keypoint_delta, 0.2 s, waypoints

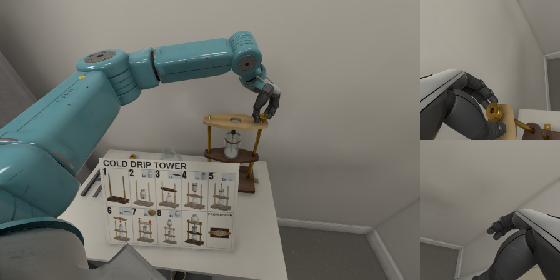R 706 254 107, 0 100 0, 55 0 84, 86, tips 15 -4 124, 24 97 126, 6 97 125. L 164 309 453, -1 100 0, -81 -1 -59, 30, tips 15 -24 125, 24 -70 126, 7 -70 126. Base. Head 33 42. Camera 652, 0 67 74, 100 0 0

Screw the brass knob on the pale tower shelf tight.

R500500500498500497503500504t500499500i500501500m500500500 L500500500519501483486499522t500500500i499500500m500500499 E499500
